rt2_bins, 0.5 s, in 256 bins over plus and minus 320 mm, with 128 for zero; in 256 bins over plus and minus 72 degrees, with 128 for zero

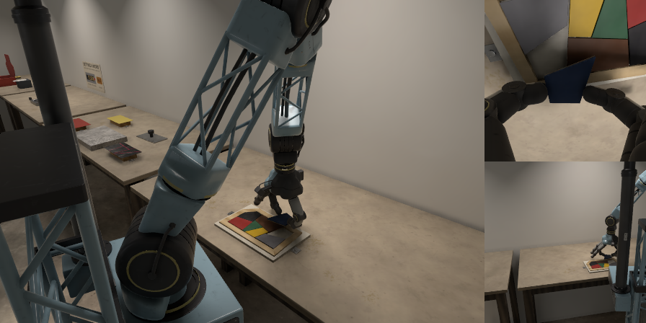R 486 201 46, 7 6 -100, -3 100 6, 43, tips 0 -34 158, 30 116 164, 0 32 160, -30 115 165. Base. Camera -39 -551 641, 42 82 -40, 88 -47 -3

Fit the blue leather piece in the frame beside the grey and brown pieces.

0 121 120 123 126 133 144 209 128 128 128 128 128 128 128 128 128 128 128 128 128 128 128
